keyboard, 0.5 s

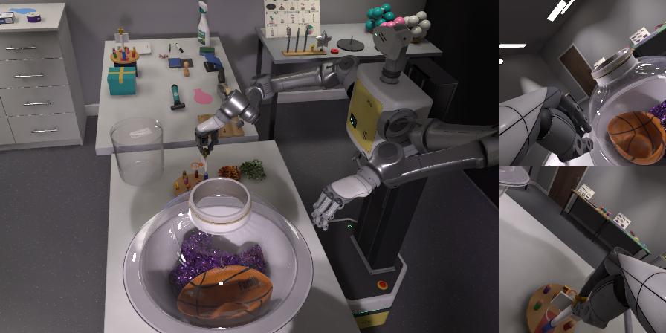R -122 1032 1392, -7 100 -2, -94 -8 -32, 0, tips 17 40 134, 18 58 135, 7 48 68, -11 47 60. L 227 806 810, -35 91 -23, 76 42 49, 8, tips 17 -38 134, 25 -62 136, 7 -63 135, -12 -64 131. Base. Camera 1204, 3 62 78, 100 -5 0

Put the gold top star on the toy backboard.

R> f5 w1 thumb 2 0 0
